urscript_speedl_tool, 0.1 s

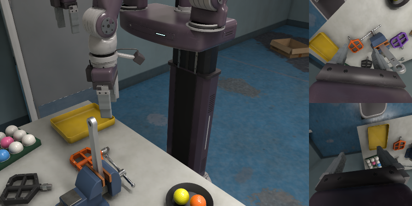R -320 269 1015, 0 100 0, 70 0 -72, 94. L -121 381 636, 2 100 1, -2 1 -100, 72. Base. Camera 614, 1 51 86, 100 -1 0

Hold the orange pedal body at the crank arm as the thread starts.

speedl(in_tool([0.001, -0.004, 0.001, 0.00, 0.00, 0.00]), a=5) # right
rq_move(0) # right
speedl(in_tool([-0.173, 0.006, 0.194, -0.03, 0.02, 1.16]), a=5) # left
rq_move(77) # left
set_base([0.000, 0.000, 0.00])
